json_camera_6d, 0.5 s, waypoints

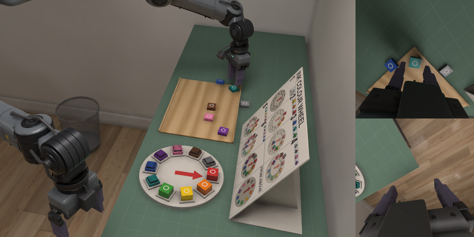R -211 225 823, -2 79 61, -53 51 -68, 94. L 227 -156 1496, -2 79 61, 41 56 -72, 46. Base. Camera 1641, 2 -79 -61
{"right": {"position": [-0.211, 0.225, 0.823], "rotation": [0.846, 0.338, -0.412, -0.532, 0.508, -0.677], "gripper": 0.094}, "left": {"position": [0.227, -0.156, 1.496], "rotation": [0.913, -0.234, 0.334, 0.407, 0.564, -0.718], "gripper": 0.046}, "base": [0.000, 0.000, 0.000]}

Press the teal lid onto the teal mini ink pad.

{"right": {"position": [-0.210, 0.225, 0.823], "rotation": [0.846, 0.338, -0.412, -0.533, 0.508, -0.677], "gripper": 0.094}, "left": {"position": [0.227, -0.130, 1.514], "rotation": [0.918, -0.227, 0.325, 0.396, 0.564, -0.725], "gripper": 0.046}, "base": [0.000, 0.000, 0.000]}
